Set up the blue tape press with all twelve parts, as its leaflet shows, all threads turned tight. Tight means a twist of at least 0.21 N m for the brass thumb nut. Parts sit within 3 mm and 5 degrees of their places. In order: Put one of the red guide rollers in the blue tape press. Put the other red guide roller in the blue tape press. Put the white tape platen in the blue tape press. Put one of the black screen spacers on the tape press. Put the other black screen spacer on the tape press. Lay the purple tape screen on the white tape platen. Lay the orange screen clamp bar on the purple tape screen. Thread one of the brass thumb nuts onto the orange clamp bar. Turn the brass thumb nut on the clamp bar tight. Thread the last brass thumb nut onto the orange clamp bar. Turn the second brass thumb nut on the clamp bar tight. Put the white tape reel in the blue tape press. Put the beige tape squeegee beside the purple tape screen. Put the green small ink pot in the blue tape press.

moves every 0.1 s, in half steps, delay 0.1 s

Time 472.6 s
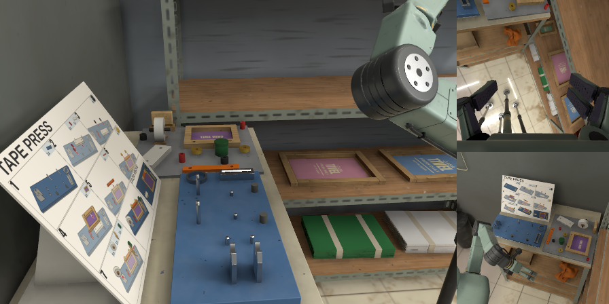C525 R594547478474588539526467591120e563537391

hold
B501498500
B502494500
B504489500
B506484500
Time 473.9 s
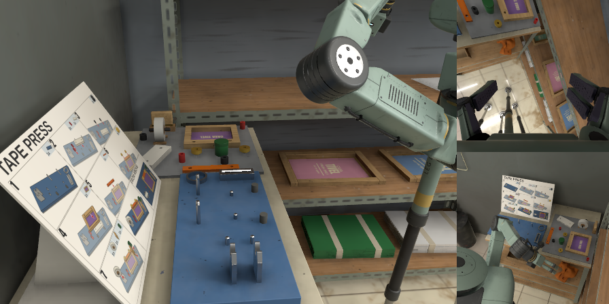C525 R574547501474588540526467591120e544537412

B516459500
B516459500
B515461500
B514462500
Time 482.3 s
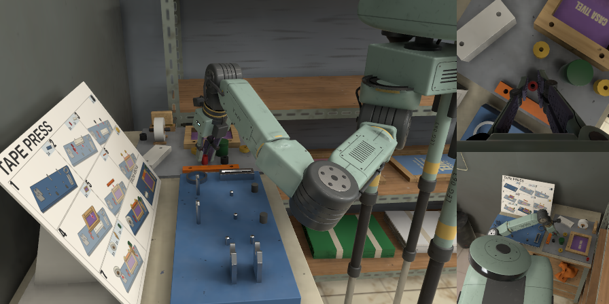C525 R482608479477592531580500559017e540586389

R501474499
R500460494500498500500
R502452484500496500500
R506454461499490499500
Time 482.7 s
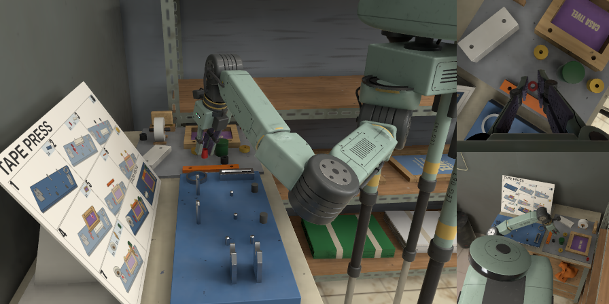C525 R482601478476592531580501560017e540583389

R511464437500484497500
R514476417500478497500e553498466
R516486404497476497500e560502464
R516490401497476497500e564502466
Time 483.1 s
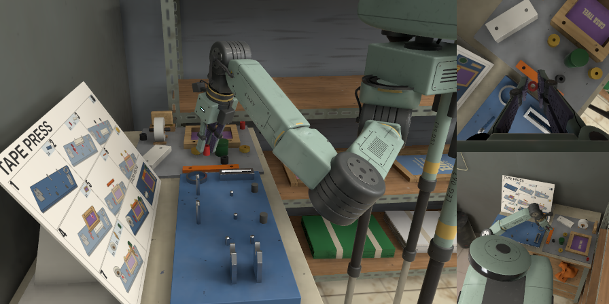C525 R485594462474593527571500571017e548579384

R516490398497474497500e566504470
R518490394499472499500e573502472
R518490400499474499500
R518490397497474500500e590470475
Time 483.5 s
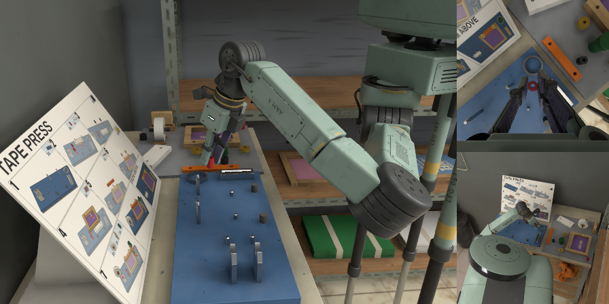C525 R488592440470593520556500583017e563580377

R518490397499474501500e582474482
R518490397499472501500
R516492398500474500500
R516490398500474500500
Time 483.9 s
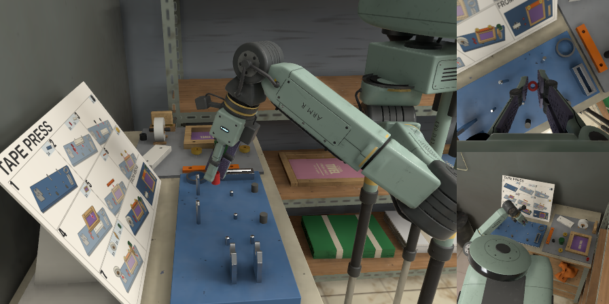C525 R492590417466593514538500593017e581577373

R516490398500474503500
R518496406500476503500
R516504415500478503500
R510516438499484501500
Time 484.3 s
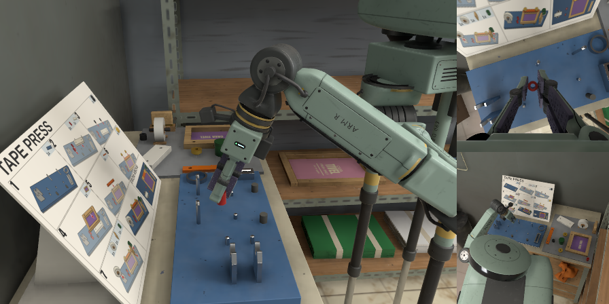C525 R496588396463592508520500598017e592579372

R506526461499490501500
R502528482499494501500
R500520494
R500512500
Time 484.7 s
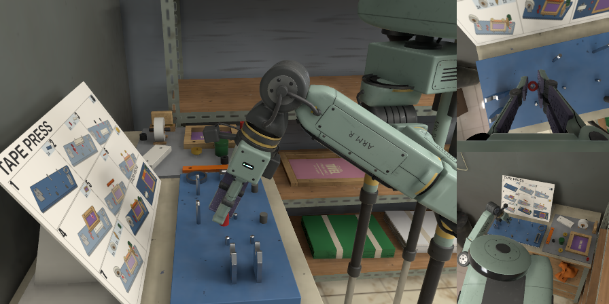C525 R497593388461592505513500599017e597582372

R501508501
hold
R500500500
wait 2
R501504499501500501500
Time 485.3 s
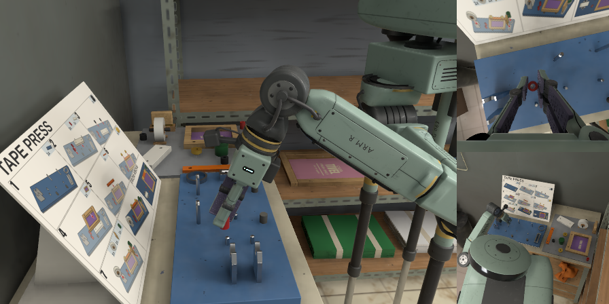C525 R497595388461592504513501599017e598583372

R506508497
R506512497500500503500
R504514499500500503500
R503516500
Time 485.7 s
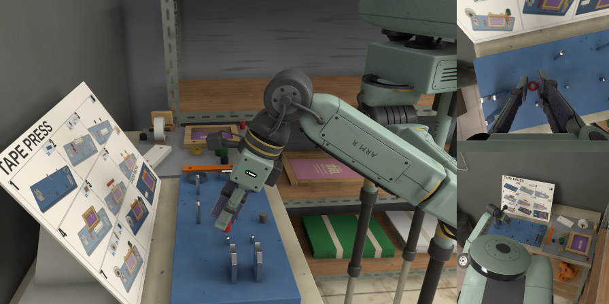C525 R498596388460592505513500599017e600585372

R501520499
R501522499
R500520500
R499518501e501520501
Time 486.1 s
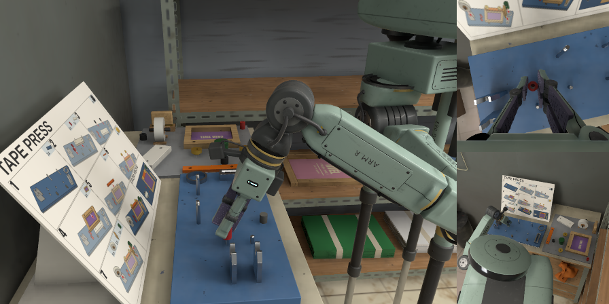C525 R498600387460591505513500599017e601588373

R500514500
R500508500
hold
hold
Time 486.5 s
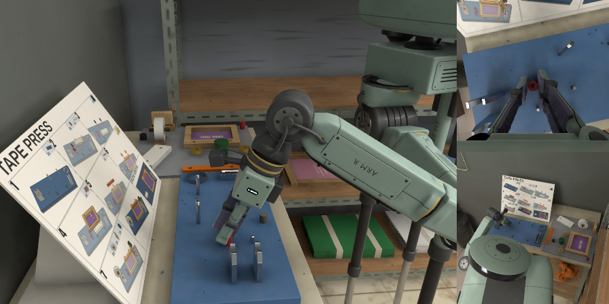C525 R498603387460591505513500599017e602591373

hold
R500500500500500500511
hold
hold
hold
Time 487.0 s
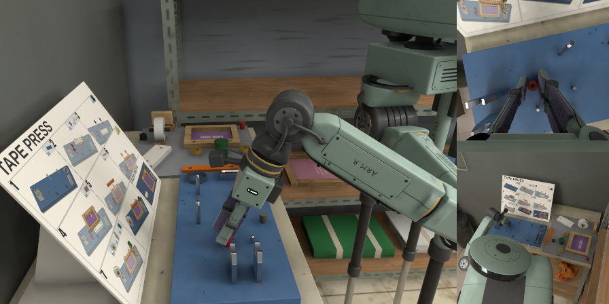C525 R498604388460591505513500599022e602591373

hold
hold
R500492500
R500480500
R500464508500502500507
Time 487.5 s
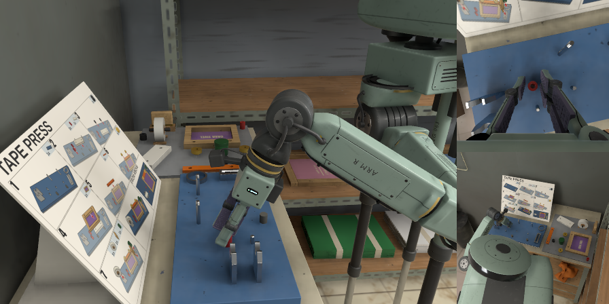C525 R498603388460591505513500599028e601591373

R502450523500506500500
R503450547499510499500
R504464574499516496500
R505480592497522494500
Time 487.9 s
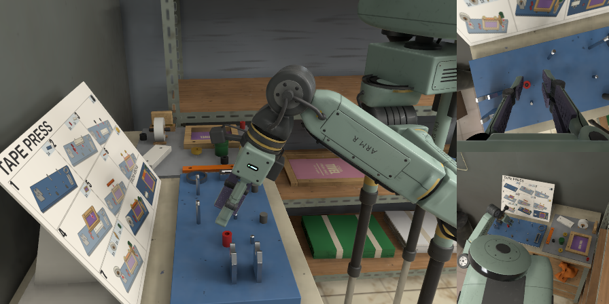C525 R499593393460591506517501599035e599584372

R508490601497524494500
R508492603499526496500
R508494609499526496500
R506496608499526496500
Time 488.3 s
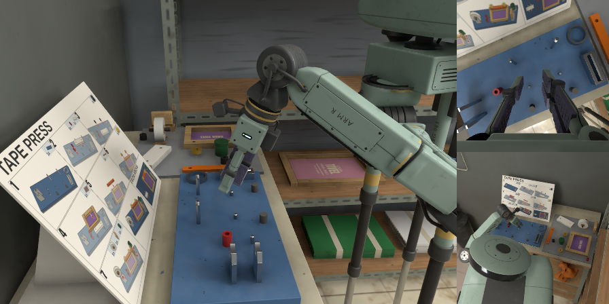C525 R500590415465593511534502594035e591579372

R508498609499526496500e435484507
R508498612500528497500e430482511
R508496609500528497500e430476514
R508496609502526496500e426474518
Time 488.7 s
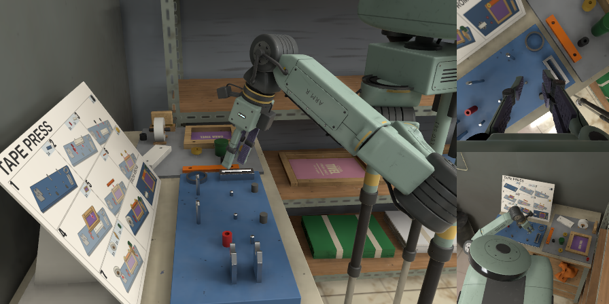C525 R502589439470594515552503585035e577574373

R508498609502526496500e420478524
R508498609501526499500e420476529
R508498609501526499500
R508498609501528499500
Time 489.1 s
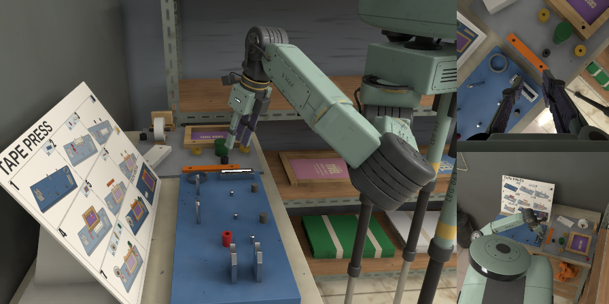C525 R504589463476595520568501573035e560567379

R506498608504526499500
R508498609504526499500
R508498606503526500500
R508498612504528502500
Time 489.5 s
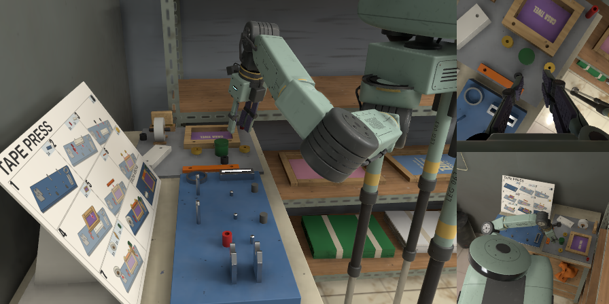C525 R506588487482595525581500558035e542561390

R508498609504526502500
R508496606504526502500e432492576
R508496609504526502500
R505498603504524502500
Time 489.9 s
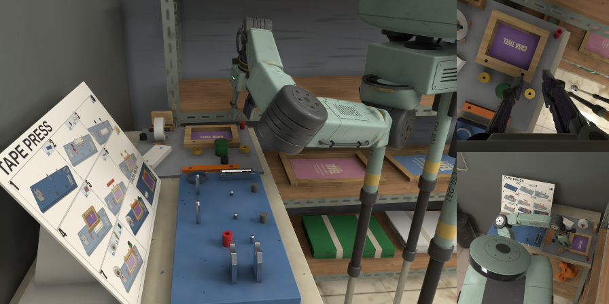C525 R508588511487594530592499540035e525556407

R505498601507524502500
R505502595507524502500
R505508592506522503500
R504516576506516503500
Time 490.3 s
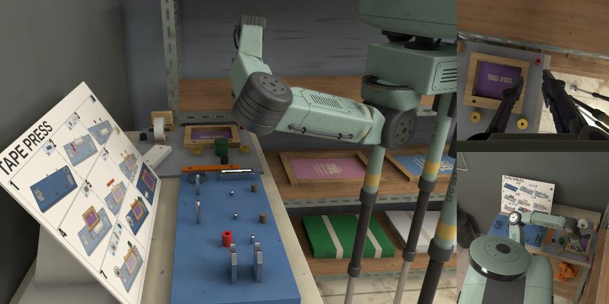C525 R510588534493593535598499522035e514555425

R502524554506512503500
R499526531504508502500
R498522513
R500516503
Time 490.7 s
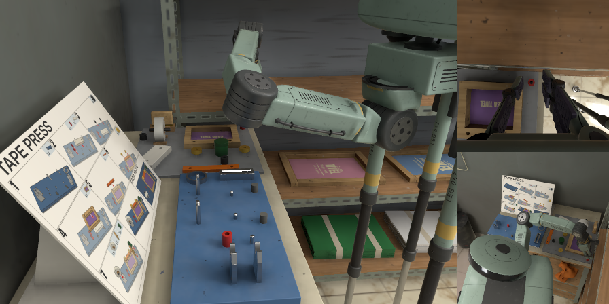C525 R510592547496592538599500512035e510557436

R499510499
hold
hold
hold
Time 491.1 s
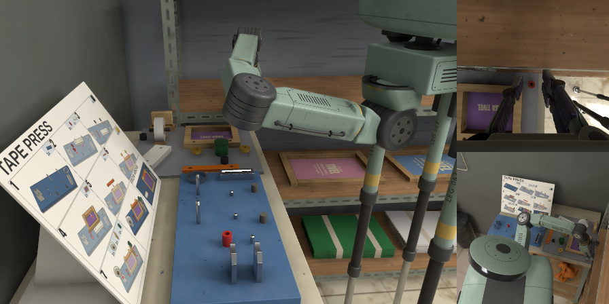C525 R510595547496592539599500512035e509558435

R499510499
R497520497
R496530496
R496538496499500501500e496524496
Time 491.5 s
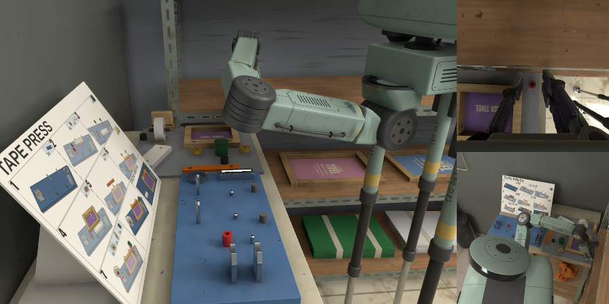C525 R510598547496592539599500512035e509559435

R497542497e496524496
R500540500
R501530499
R500518500
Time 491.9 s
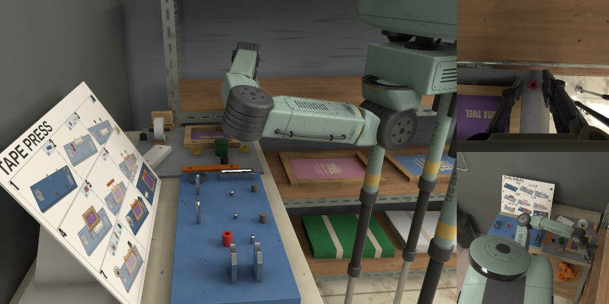C525 R510606546495592538599500512035e509563434

R499508499
hold
R500500500
R500500500500500500472
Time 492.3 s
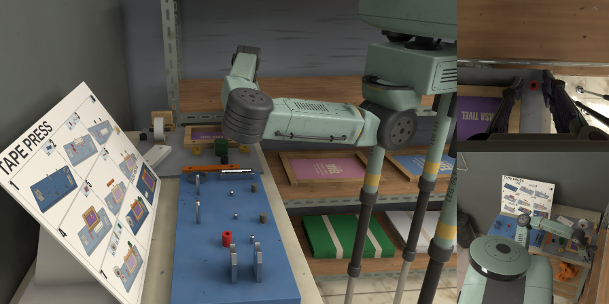C525 R509608546495592538599500512035e509565433

hold
R500500500
hold
hold
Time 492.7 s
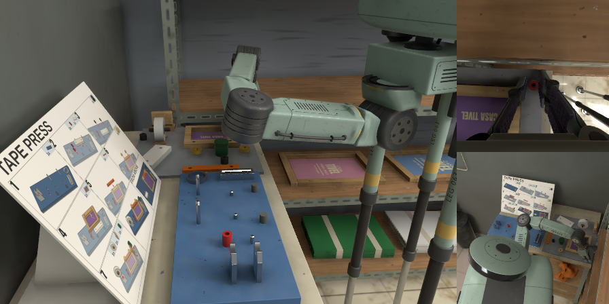C525 R509608546495592538599500512017e509565433

hold
hold
hold
R500488500
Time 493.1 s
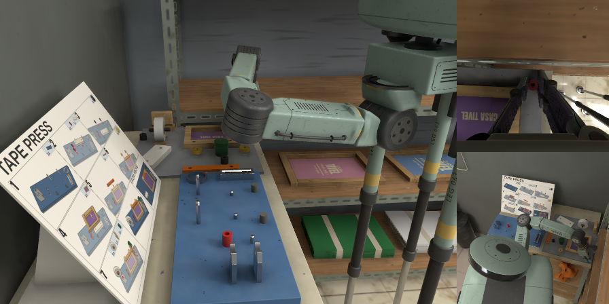C525 R509608546495592538599500512016e509565434

R502474496
R501470475499494499500
R500472448497486497500
R500478425497482497500
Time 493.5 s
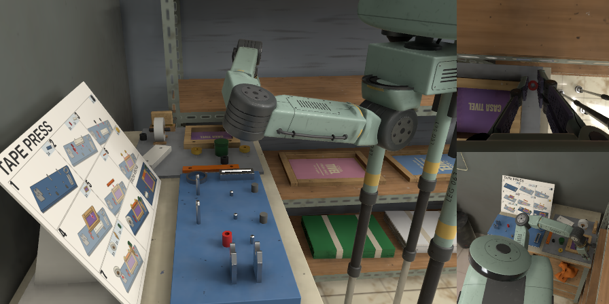C525 R509603542494593537599500515016e510562432

R499484415496480498500
R502488407494476497500
R501490402493474496500
R501490397494474497500e555502422
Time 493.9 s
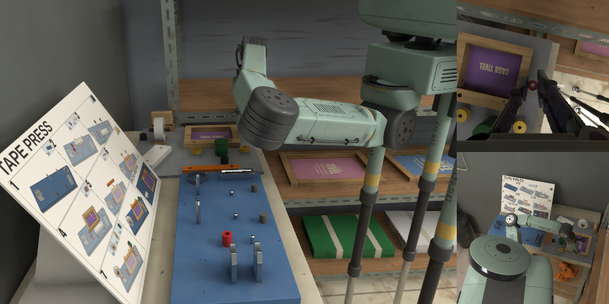C525 R510599523490594533595499532016e518560416

R501492394494474497500
R501492391494472497500
R499492392496472498500
R501492394496474498500
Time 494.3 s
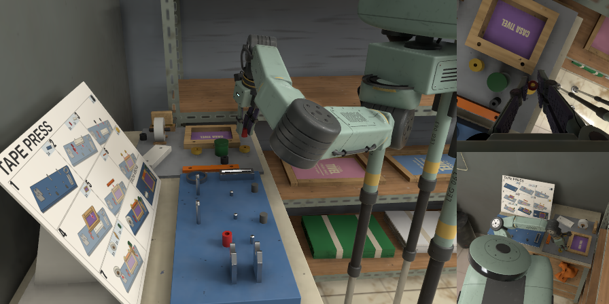C525 R510597499485595528586499551016e532561398

R501492394496474498500
R501490391496472498500
R501490394497472500500e587524449
R499492392497472500500
